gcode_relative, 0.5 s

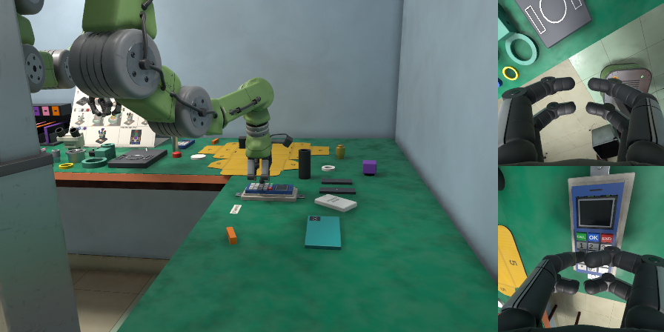R 533 -117 44, 26 11 -96, -87 -41 -28, 0, tips 0 0 146, 18 11 108, -18 11 108, -18 -11 108. L 446 430 201, 0 0 -100, -10 -100 0, 15, tips 18 16 131, 18 -15 131, -18 -14 130, -18 15 130. Base. Camera -392 -739 398, 78 56 -27, 58 -82 -3

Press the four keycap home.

T1 G91 G1 X10.5 Y-11.5 Z21.4
T2 G91 G1 X1.0 Y-0.3 Z-0.4 A0.0 B0.0 C0.0 S15.2
